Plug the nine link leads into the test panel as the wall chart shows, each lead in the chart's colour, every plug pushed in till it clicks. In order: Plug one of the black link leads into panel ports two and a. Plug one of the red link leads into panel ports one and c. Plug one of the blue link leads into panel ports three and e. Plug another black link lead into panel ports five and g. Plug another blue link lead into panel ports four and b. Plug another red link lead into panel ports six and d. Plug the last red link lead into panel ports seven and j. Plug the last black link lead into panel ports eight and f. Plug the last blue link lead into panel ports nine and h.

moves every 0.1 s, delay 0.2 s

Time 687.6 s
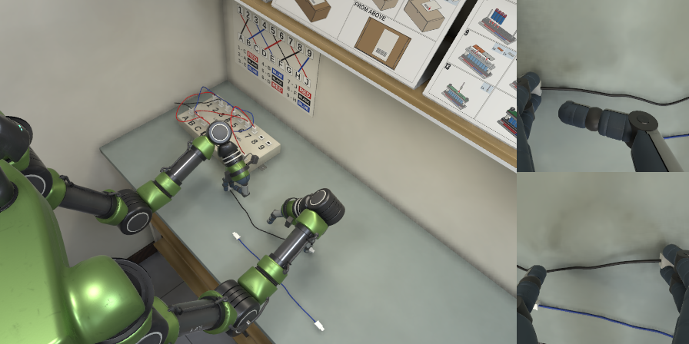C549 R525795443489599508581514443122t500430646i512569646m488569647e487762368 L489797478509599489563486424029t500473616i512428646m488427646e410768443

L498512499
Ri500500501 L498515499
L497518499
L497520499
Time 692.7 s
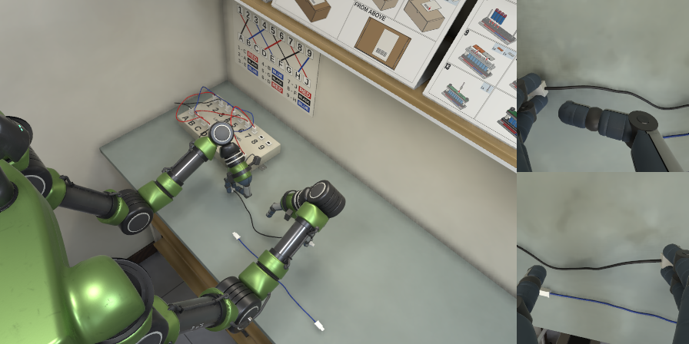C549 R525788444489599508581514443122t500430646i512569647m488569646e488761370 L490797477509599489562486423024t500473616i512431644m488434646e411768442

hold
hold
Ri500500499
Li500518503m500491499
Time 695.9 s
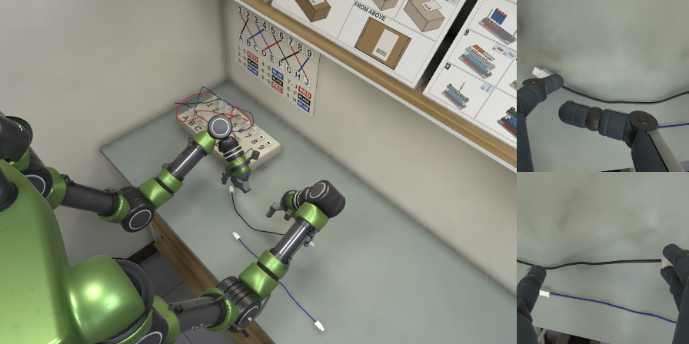C549 R525788444489599508581514443122t500430646i512569647m488569646e488761370 L489791478508599488563486423022t500475618i512453647m488420644e412767444

Lt500555504i500478500m500485499
Ri500501499 Lt500531498i500484499
L500499499
hold
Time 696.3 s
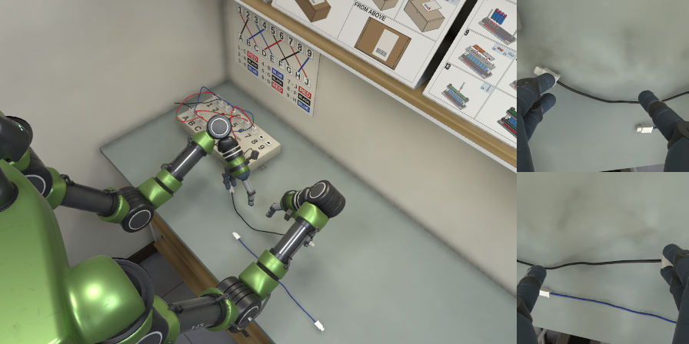C549 R525788444489599508581514443122t500430646i512569647m488569646e488761370 L488791478508599488563486423098t500554648i512439647m488439647e412767444

hold
hold
hold
hold
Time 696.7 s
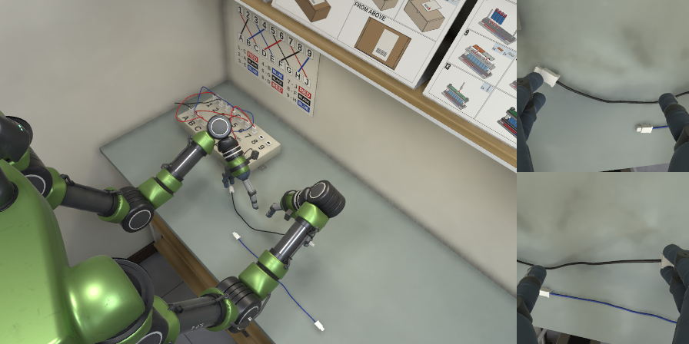C549 R525788444489599508581514443122t500430646i512569646m488569646e488761370 L489791478508599488563486423122t500570645i512431646m488431647e412767444

Ri500501500
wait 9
Rm500499501
hold
Ri500500501
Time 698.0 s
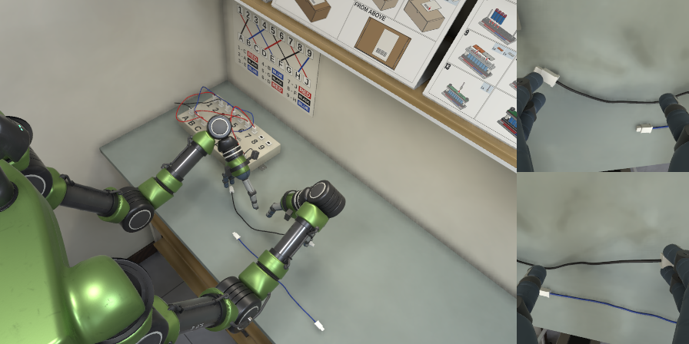C549 R525788444489599508581514443122t500430646i512569647m488569646e488761370 L489791478508599488563486423122t500570645i512431646m488431647e412767444

Ri500500501
Ri500499500
hold
Ri500500499m500499500
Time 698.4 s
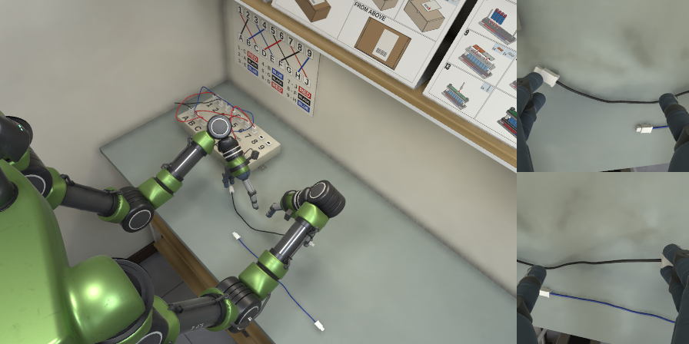C549 R525788444489599508581514443122t500430646i512569647m488569647e488761370 L489791478508599488563486423122t500570645i512431646m488431647e412767444

hold
hold
Ri500501500
L499497499
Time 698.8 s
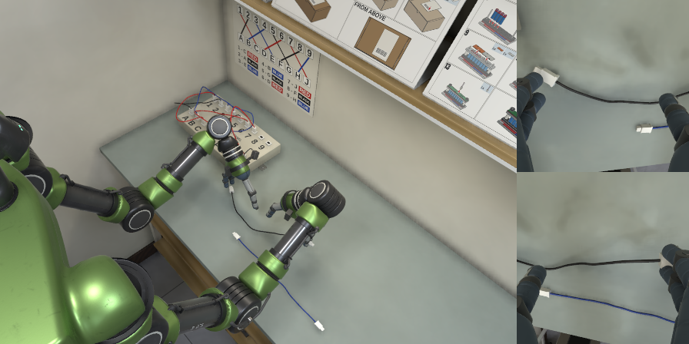C549 R525788444489599508581514443121t500430646i512568647m488568647e488761370 L489791478508599488563486423122t500570645i512431646m488431647e412767444

Ri500502500m500500499 L498488499503500496500
L497476498507500493500
L496467497509500490500
Ri500501499 L496465496510500489500
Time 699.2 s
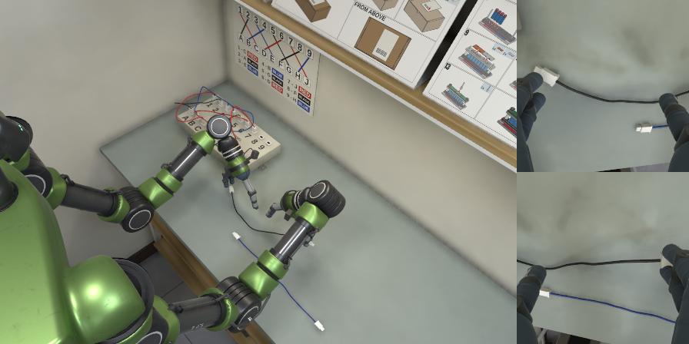C549 R525788444489599508581514443122t500430646i512569647m488569647e488761370 L489790478509599489562486423122t500570645i512431646m488431647e412767444

L497474497507500492500
L498485499
Rm500499501
hold
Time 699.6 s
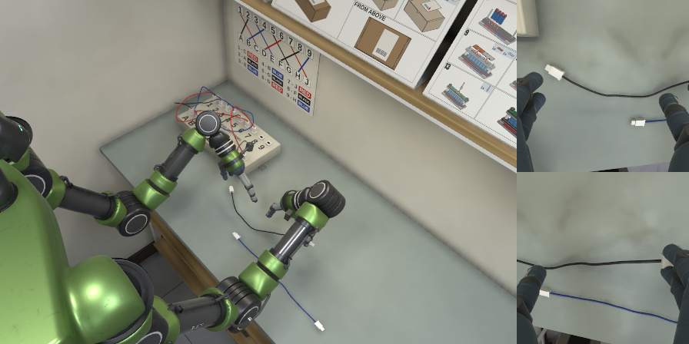C549 R525787444489599508581514443122t500430646i512569647m488569646e488761370 L488780477520598499561487422122t500570645i512431646m488431647e409769441

hold
hold
hold
hold
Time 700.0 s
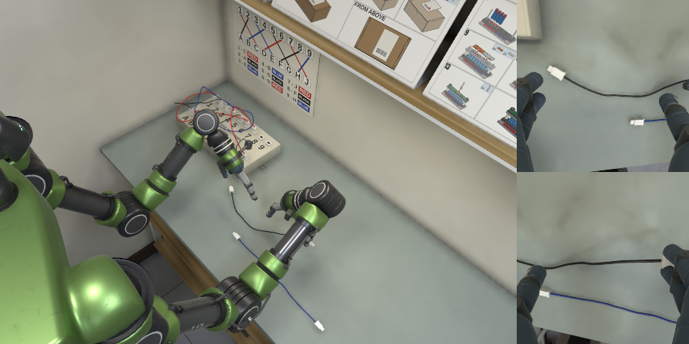C549 R525788444489599508581514443122t500430646i512569646m488569646e488761370 L488779478521598500561487422122t500570645i512431646m488431647e409769441

hold
Re500494500 L500500499e498496499
R499500499e499491499 Le497493498
Re499488499 Le496490496
Ri500500501e498487498 L499500499e495488496
Re498485498 Le495487496
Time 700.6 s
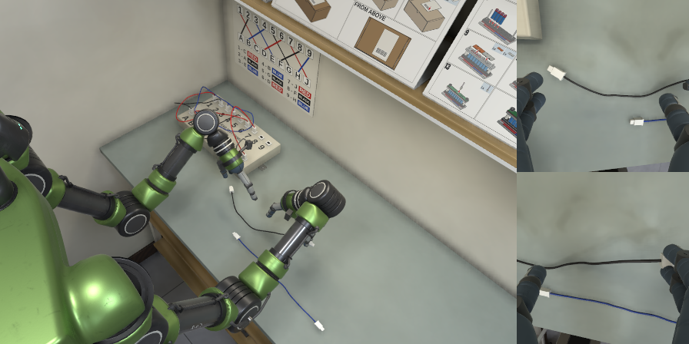C549 R525787444489599508581514443122t500430646i512569646m488569647e488760370 L488779478521598500561487422122t500570645i512431646m488431647e409768441

Re498483498 Le495485496
R500500500e498481498 Le494483495
Re498478498 Le494481495
Re498476498 Le493479494
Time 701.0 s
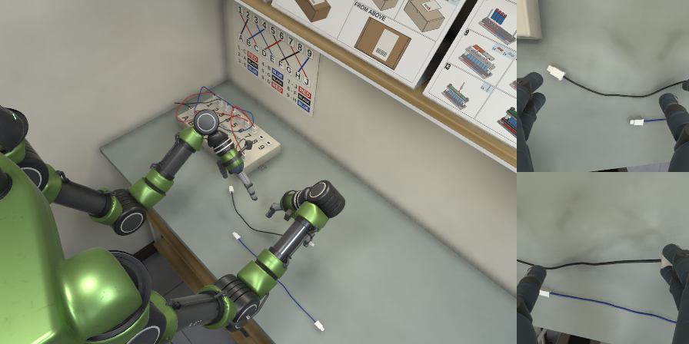C549 R525788444489599508581514443122t500430646i512569647m488569647e487755369 L488779478521598500561487422122t500570645i512431646m488431647e407764440

Ri500501499e498475498 Le494477494
Re498474498 Le494477495
Re499474498 Le494476495
Re499474499 Le495476495
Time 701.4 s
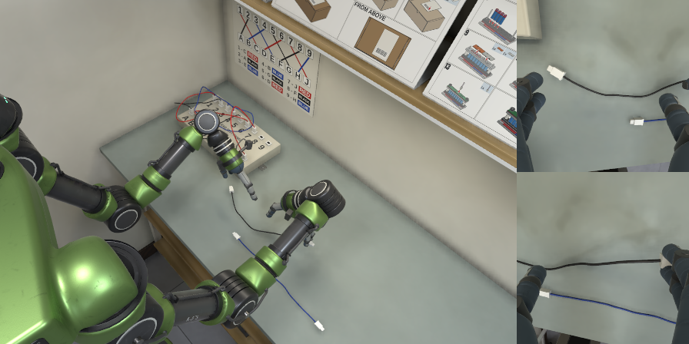C549 R525788444489599508581514443122t500430646i512569647m488569647e486748368 L488779478521598500561487422122t500570645i512431646m488431647e405758438

Re500473499 Le495476496
Re500473500 Le495476496
R499499499e500472500 L499500499e496475497
Re501471501 Le496475497
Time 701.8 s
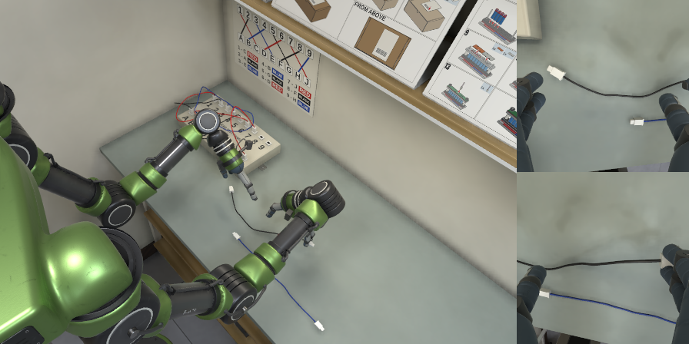C549 R525788444489599508581514443122t500430646i512569647m488569647e485740367 L488779478521598500561487422122t500570645i512431646m488431647e403750436

Re502471502 Le497474497
Ri500501499e502470502 Le497474498
Re503469503 Le498474498
Re504469504 Le498473499
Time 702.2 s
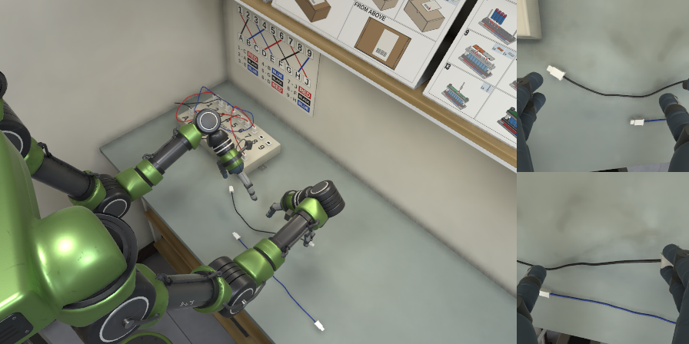C549 R525788444489599508581514443122t500430646i512569647m488569647e485731367 L488779478521598500561487422122t500570645i512431646m488431647e401742435

Re504468504 Le499473499
Re505469505 Le499474500
R499498499i500501500e505472505 Le500478500
Re504477504 L499498500e500482500
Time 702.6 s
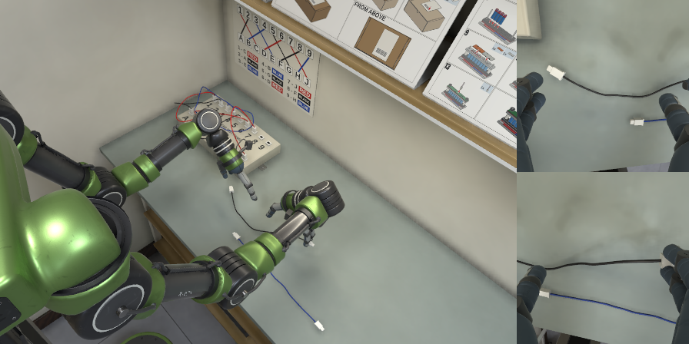C549 R525788444489599508581514443122t500430646i512569646m488569647e486722368 L488779478521598500561487422122t500570645i512431646m488431647e401734434

Re504482504 Le501486501
hold
Ri500501500e503488503 Le501492501
hold
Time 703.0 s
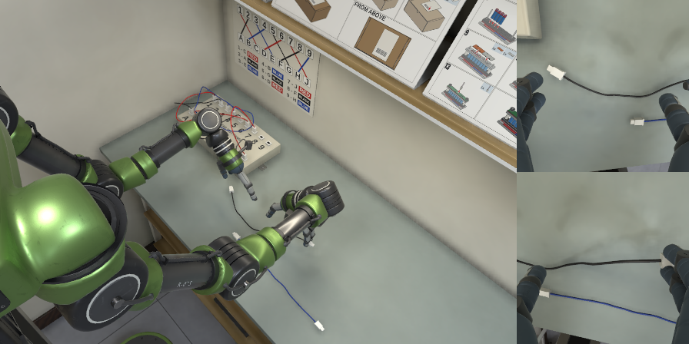C549 R525788444489599508581514443122t500430646i512569646m488569647e487714369 L488779478521598500561487422122t500570645i512431646m488431647e400727434

hold
Ri500501500
hold
hold
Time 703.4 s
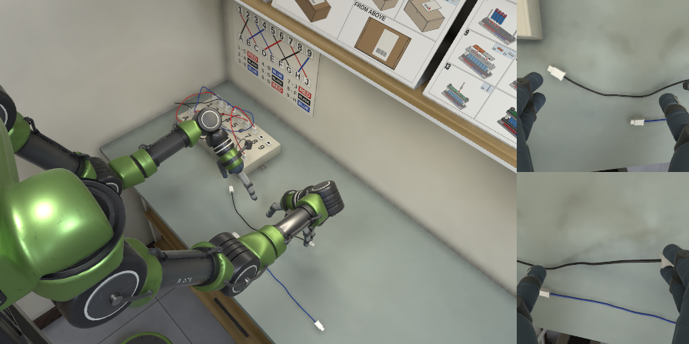C549 R525788444489599508581514443122t500430646i512569647m488569647e487712369 L488779478521598500561487422122t500570645i512431646m488431647e400725434

Ri500501500 L499504497501506501500
L497509496502512503500
L495514494503522504500
L492517494503528505500
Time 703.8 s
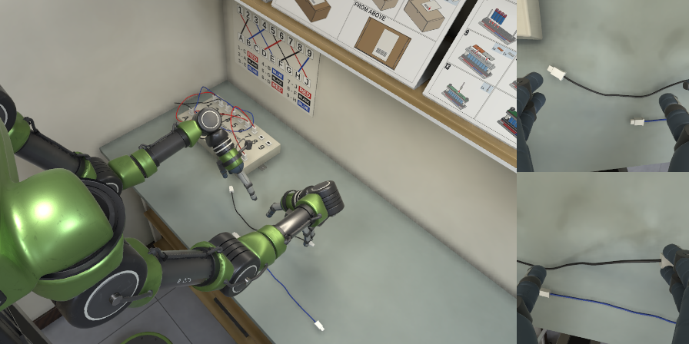C549 R525788444489599508581514443122t500430646i512569647m488569647e487712369 L488779478521598500560487421122t500570645i512431646m488431647e400725434

L491520496499531507500
L491522497495529509500
L492518498492522510500
L493513498492514509500
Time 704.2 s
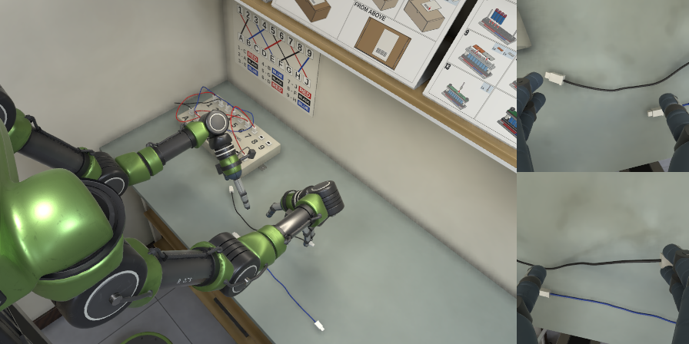C549 R525788444489599508581514443122t500430646i512569647m488569647e487712369 L486785476515599498537492407122t500570645i512431646m488431647e405723437

L495507498495507506500
L497502499497503503500
L498500499
Ri500501499
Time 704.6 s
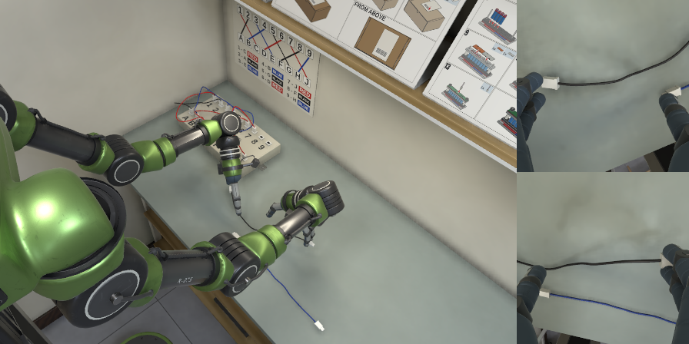C549 R525788444489599508581514443122t500430646i512569647m488569647e487712369 L483791475504599487518487403122t500570645i512431646m488431647e414715445

hold
L499499499
hold
L499500498
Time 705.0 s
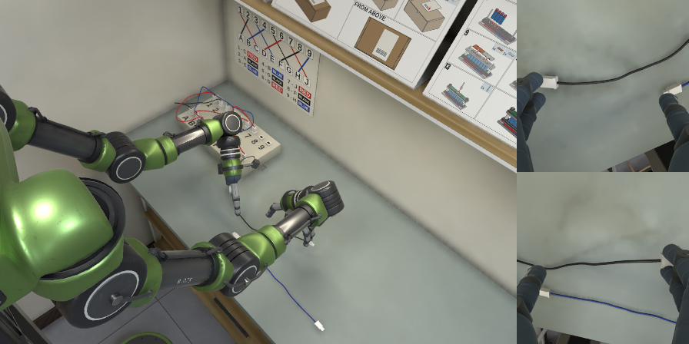C549 R525788444489599508581514443122t500430646i512569647m488569647e487712369 L483791475503599486518486403122t500570645i512431646m488431647e415715446

L497503492500502500500
L496507487500504501500
L496508487
Ri500501500 L498506492
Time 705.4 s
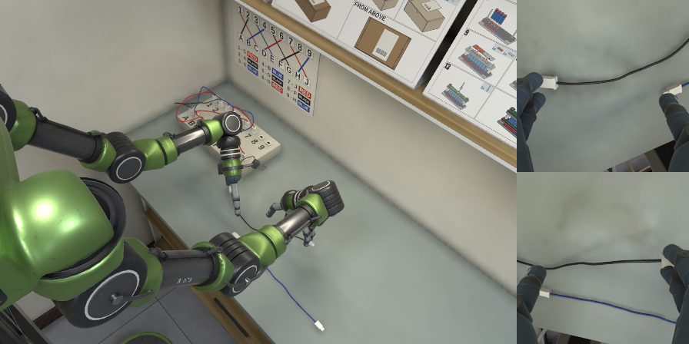C549 R525788444489599508581514443122t500430646i512569646m488569647e487712369 L483791475503599486517486403122t500570645i512431646m488431647e415715445

L499505497501501500500
Rm500498500 L499505499
L499505500
L499505500
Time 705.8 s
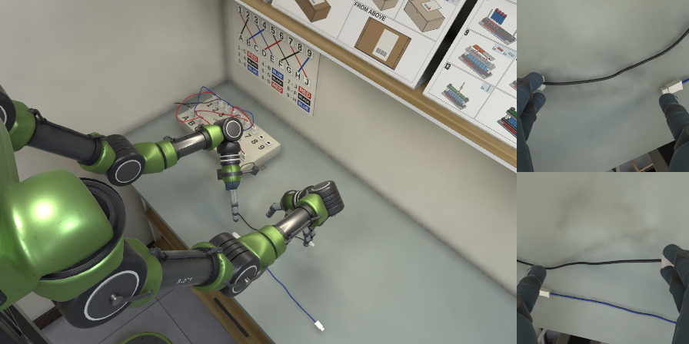C549 R525788444489599508581514443122t500430646i512569646m488569647e487712369 L482794472501599486514486402122t500570645i512431646m488431647e415715444

L499506499
Rm500499501 L498507499
L498508498
L497510498
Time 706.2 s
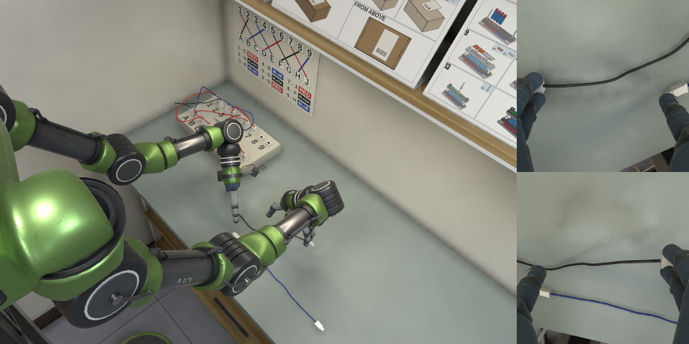C549 R525788444489599508581514443122t500430646i512569647m488569646e487712369 L482796472502599487514487402122t500570645i512431646m488431647e415715444

L497513498
L496516498
L495519498m500501501
L495521499
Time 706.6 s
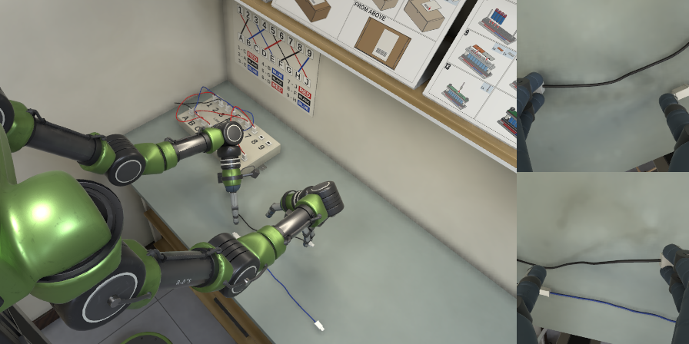C549 R525787443489599508581514443122t500430646i512569647m488569647e487711369 L482796472501599490514489402122t500570645i512431646m488430646e416715444

L494523499m500502502
L494525499
Rm500499500 Lm500502503
L501501504499500499500t500499500i500503501m500507505
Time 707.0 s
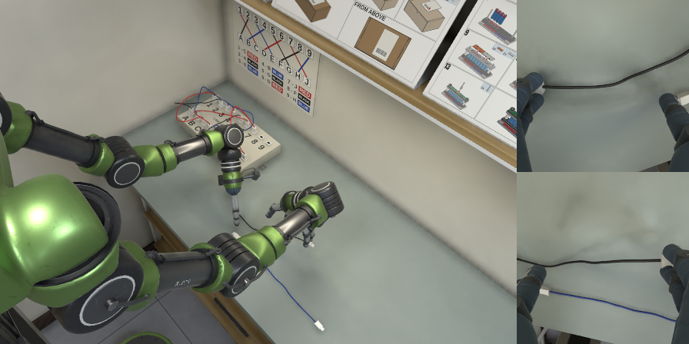C549 R524787443489599508581514443122t500430646i512569647m488569647e488711370 L483798472501600494515494401122t500570645i512431646m488430645e416715443

Lm500513506
Lm500513505
Lm500513504
Li500495499m500513504
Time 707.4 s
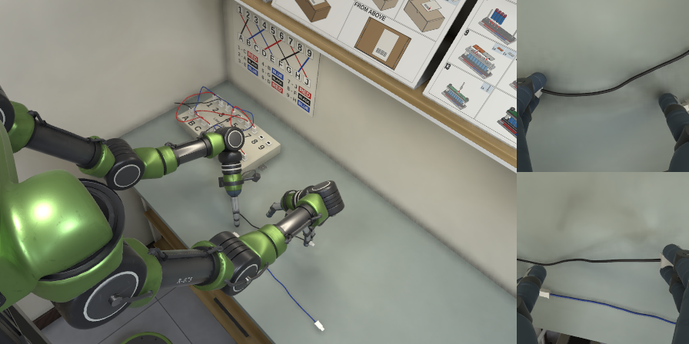C549 R525788444489599508581514443122t500430646i512569647m488569647e487711370 L483799473500600497515497401121t500569646i512435648m488426645e415717441

Li500494498m500513503
L498498498496500500500i500493498m500513503
L497494497492501499500i500492497
L497491496489501498500i500491497m500512502
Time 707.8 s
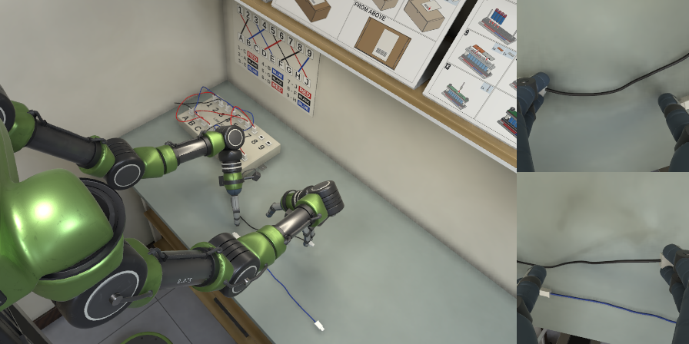C549 R525787444489599508581514443122t500430646i512569647m488569647e487712369 L483798472500600495515495401118t500569646i512437648m488429647e415716442

L498489496491501498500i500490497m500512502
L499491498
L499494499i500497499m500503500
Li500503501m500494499
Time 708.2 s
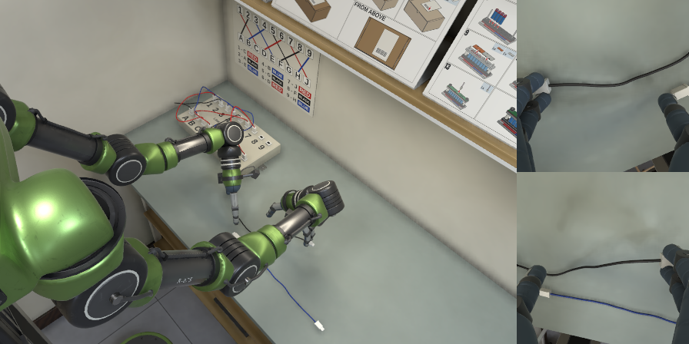C549 R525788444489599508581514443122t500430646i512569647m488569647e487712369 L482796471501599486514486402117t500569646i512431646m488439648e415715444

L499498499i500504501m500491498
Li500504501m500491498
hold
hold
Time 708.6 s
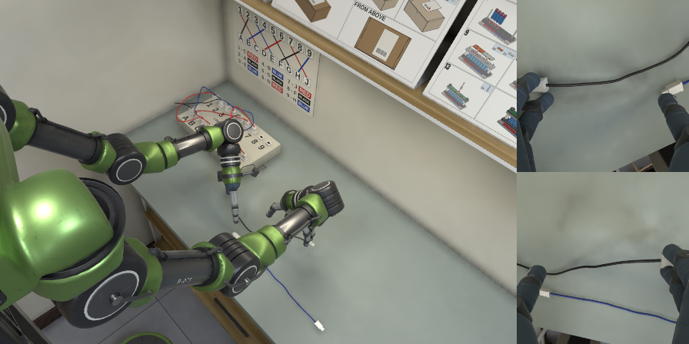C549 R525788444489599508581514443122t500430646i512569647m488569647e487712369 L482795471502599485514485402118t500569646i512430646m488438648e415715444

L499495501
L498490503501500499500
L498486508
L498485512
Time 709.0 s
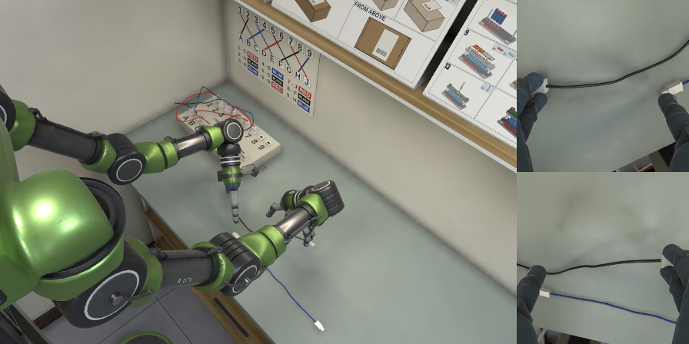C549 R525788444489599508581514443122t500430646i512569647m488569647e487712369 L482795471502599485514485402119t500569646i512432646m488433647e415715444

L499489511
hold
hold
hold
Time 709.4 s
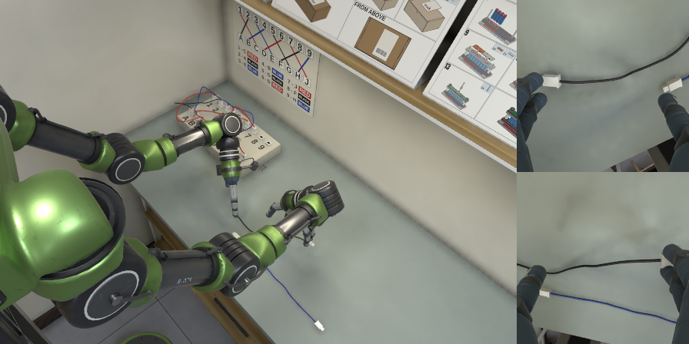C549 R525788444489599508581514443122t500430646i512569647m488569647e487712369 L482791475503599486514485402120t500569646i512432646m488433647e415715445

hold
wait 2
L498499498
Rm500499500
hold
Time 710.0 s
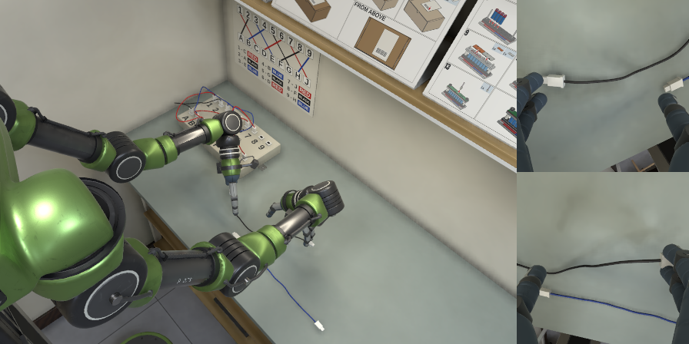C549 R525788444489599508581514443122t500430646i512569647m488569647e487712369 L482790475503599486514485402120t500569646i512432646m488433647e415714446

hold
Rm500500501
hold
hold
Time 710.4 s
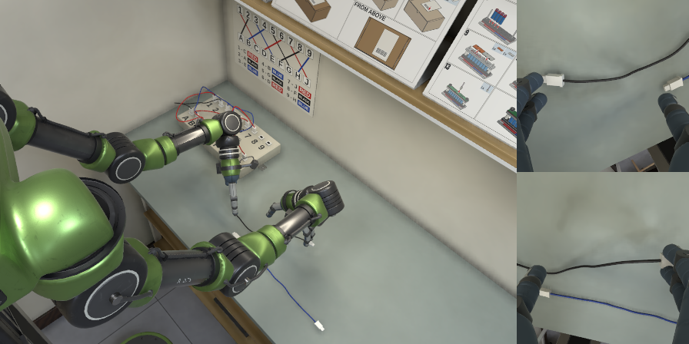C549 R525788444489599508581514443122t500430646i512569647m488569646e487712369 L482790475502599486514485402120t500569646i512432646m488433647e415715445

Rm500499500
L500499498
L500502494
L500505489500501500500
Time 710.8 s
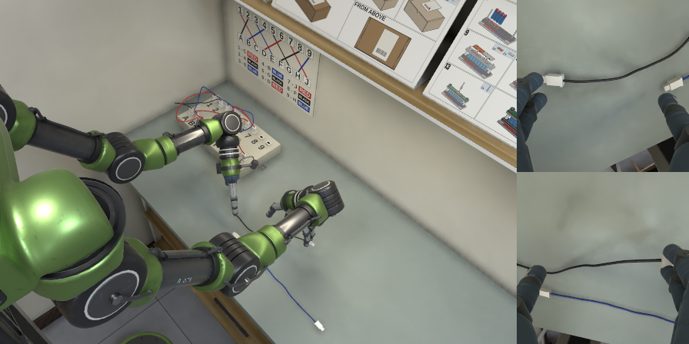C549 R525788444489599508581514443122t500430646i512569647m488569647e487712369 L482790475502599486514485402120t500569646i512432646m488433647e415715445

Rm500499500 L500508485
L500509485501502501500
L500509488
L499508493
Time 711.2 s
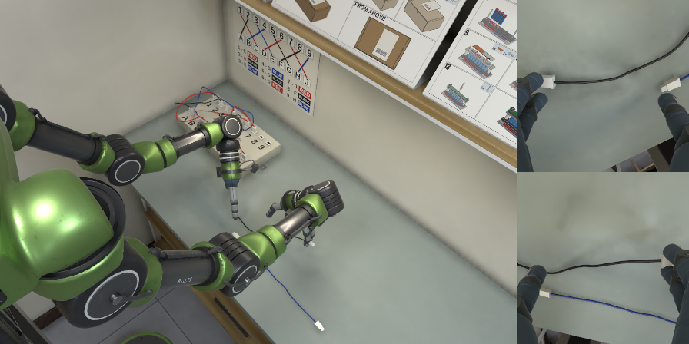C549 R525788444489599508581514443122t500430646i512569647m488569647e487712369 L482792472502599485513485402120t500569646i512432646m488433647e414716444

Rm500498500 L499507497
L499506499
L499505500
L499503500
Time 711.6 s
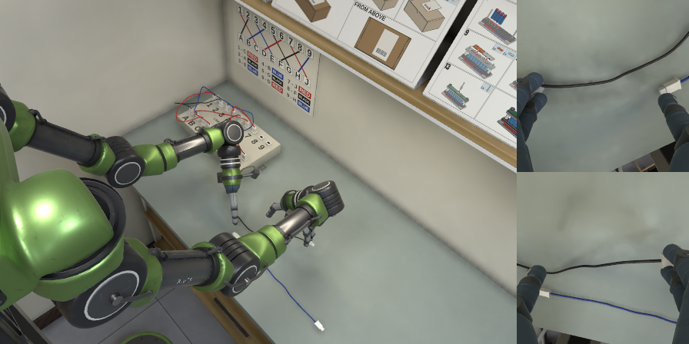C549 R525788444489599508581514443122t500430646i512569647m488569646e487712369 L482795470501599486512486402120t500569646i512432646m488433647e415716443

L499502499
hold
Rm500499501
hold
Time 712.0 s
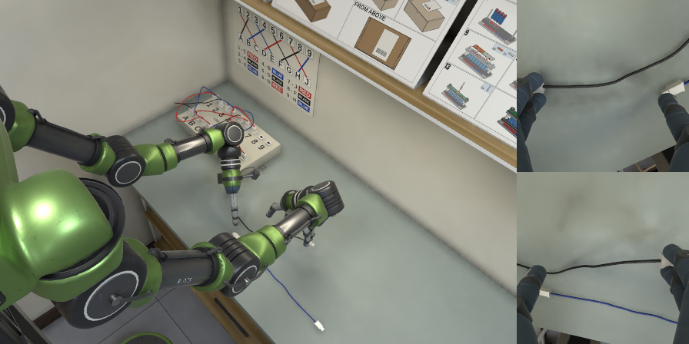C549 R525788444489599508581514443122t500430646i512569647m488569646e487712369 L482796470501599487512487402120t500569646i512432646m488432646e415715443

Lm500501501
hold
L498500499m500502501
L497495499
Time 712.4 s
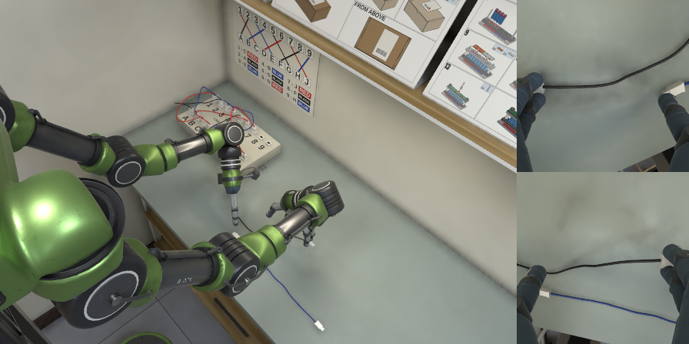C549 R525788444489599508581514443122t500430646i512569647m488569647e487712369 L482796470501599487512487402120t500569646i512432646m488431646e415716443

L497488500
L498483505
R499499499 L499482510
L499487509m500499500
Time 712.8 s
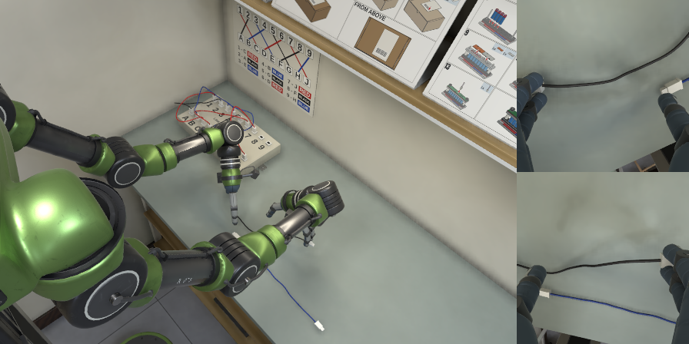C549 R525788444489599508581514443122t500430646i512569647m488569647e487712369 L482794470501599487512487402120t500569646i512432646m488433647e415716443

L499492506
hold
hold
hold
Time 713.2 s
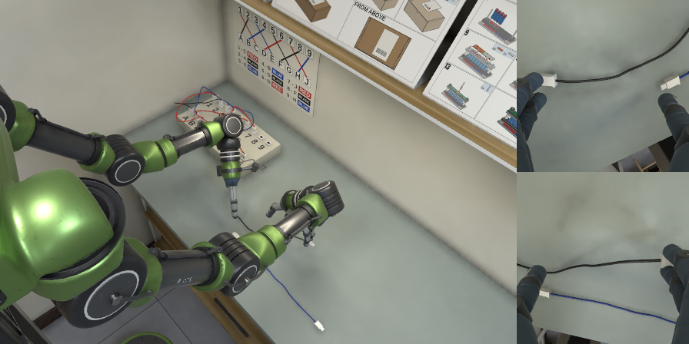C549 R525788444489599508581514443122t500430646i512569647m488569647e487712369 L482790473501599486512486402120t500569646i512432646m488432647e414715444

L500505493500499499500
L500511489
L499512488
L499509493
L499506497
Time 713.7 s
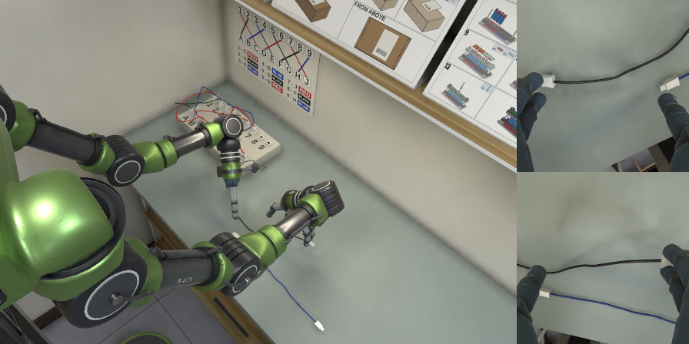C549 R525788444489599508581514443122t500430646i512569647m488569647e487712369 L482792472502599486513486402120t500569646i512432646m488432647e414716443

L499506499
L499505499
L499506499
L499506499
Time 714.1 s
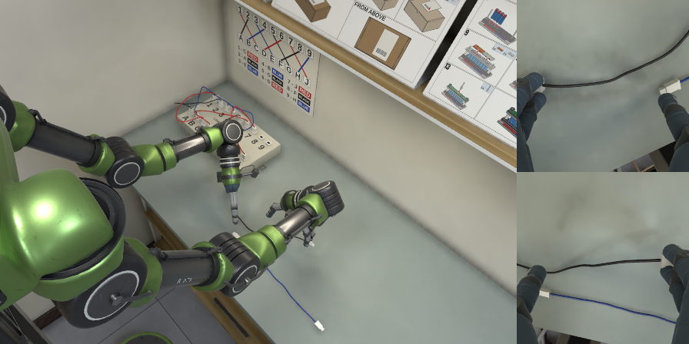C549 R525788444489599508581514443122t500430646i512569647m488569647e487712369 L482795470502599486513486402120t500569646i512432646m488432647e414716443

L498507499m500501500
L498510498
L497512498
Rm500498500 L497515498
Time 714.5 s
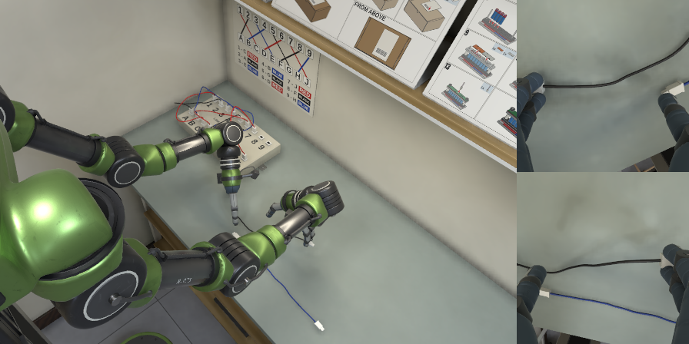C549 R525787444489599508581514443122t500430646i512569647m488569647e487712369 L482796470502599487513487402120t500569646i512432646m488431646e415716443

L496518498m500502501
L495521498
Rm500499500 L495523498
Ri500501499 L494525498m500503503
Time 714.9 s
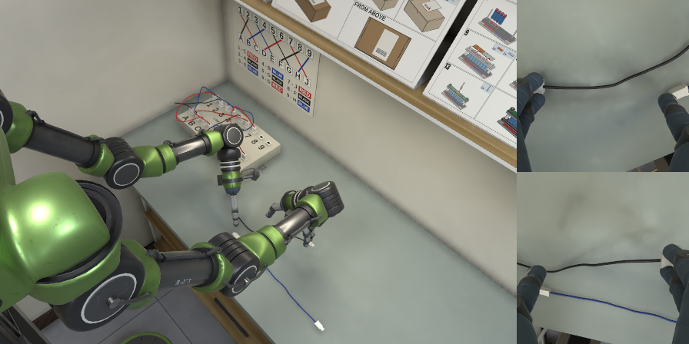C549 R525787443489599508581514443122t500430646i512569647m488569646e487711370 L482797470502600491514491401120t500569646i512432646m488431645e415716442

L494526498
Lm500505505
L505497505498500499500t500499500i500503501m500512506
R499500502m500499501 Li500501501m500517507
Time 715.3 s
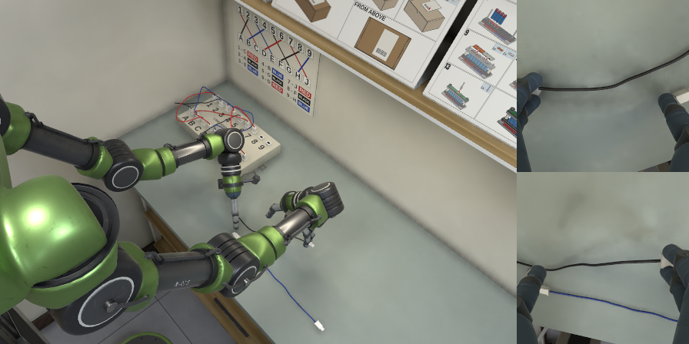C549 R525787443489599508581514443122t500430646i512569646m488569646e488711370 L482800469499600496514496401123t500569646i512431646m488425643e415717441

Lt500499500m500517506
Ri500501500 L499497497i500496499m500517505
Li500494499m500517504
L498498497497500499500i500492498m500517504
